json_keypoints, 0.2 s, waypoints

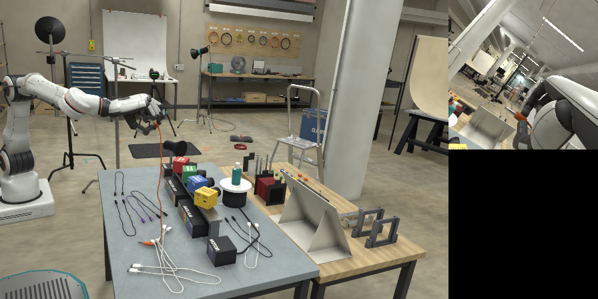R 511 -525 512, 69 -11 -72, 71 -12 69, 0, tips 25 51 154, 26 81 156, 9 64 89, -14 60 80, -31 59 72. Base. Camera 55 -1654 836, 53 79 -31, 84 -53 8
{"arm": {"points": [428.6, -511.7, 597.9, 503.7, -523.3, 504.4, 518.2, -525.7, 518.6], "thumb": [24.8, 50.7, 154.2], "index": [26.2, 80.7, 156.2], "middle": [9.1, 64.2, 89.3], "ring": [-14.0, 60.2, 79.9], "little": [-31.2, 59.3, 72.3]}, "base": [0.0, 0.0, 0.000]}

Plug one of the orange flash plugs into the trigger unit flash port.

{"arm": {"points": [438.9, -509.3, 683.7, 527.2, -525.6, 603.4, 539.2, -527.8, 619.7], "thumb": [25.6, 57.4, 151.1], "index": [27.4, 73.9, 153.0], "middle": [9.1, 64.3, 89.3], "ring": [-14.7, 60.2, 80.2], "little": [-30.2, 58.4, 72.9]}}
